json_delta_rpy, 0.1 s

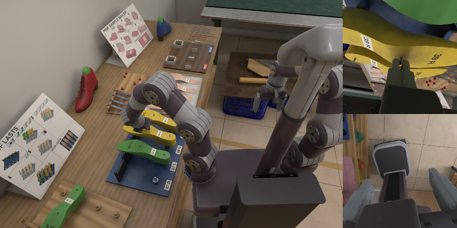R 322 -135 1110, 0 0 -100, 0 -100 0, 94. L 326 420 1011, 47 -18 -86, 32 95 -2, 4. Base. Camera -433 267 1946, 66 3 -75, -1 -100 -4

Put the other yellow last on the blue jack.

{"left": {"position": {"x": 0.7, "y": -0.3, "z": -5.9}, "grip": 0.00}}
